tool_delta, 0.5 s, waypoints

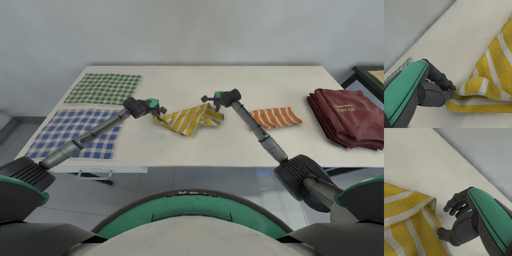R 139 548 500, 0 99 10, 0 -10 99, 34, tips 15 22 124, 21 71 126, 4 71 125, -12 72 122, -28 74 109. L -188 543 440, 1 100 9, -10 9 -99, 0, tips 15 -42 125, 22 -51 126, 5 -51 125, -13 -47 121, -27 -49 110. Base. Head 0 54. Camera 1369, 0 84 54, 100 0 0

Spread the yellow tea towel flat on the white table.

R500500484499499500499t500500500i499500500m500500500r500500500l500500500 L501499500500500501500t505464480i496523489m500510495r500499501l500500500 B500500500
